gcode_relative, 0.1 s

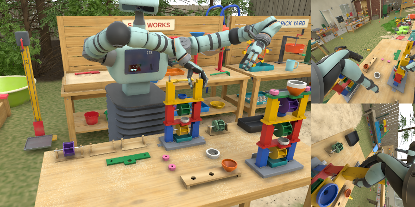R 377 178 274, 47 -8 -88, 13 99 -2, 38, tips 13 13 105, 18 63 106, 3 64 106. L 476 333 381, -27 -42 -87, -84 54 0, 81, tips 13 10 103, 18 -89 104, 3 -90 105. Base. Camera 1275 -373 594, -87 34 -37, 36 93 1

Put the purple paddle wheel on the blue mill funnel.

T1 G91 G1 X11.9 Y-0.2 Z10.8 A0.0 B0.0 C0.0 S53.1
T2 G91 G1 X-0.5 Y0.1 Z0.2
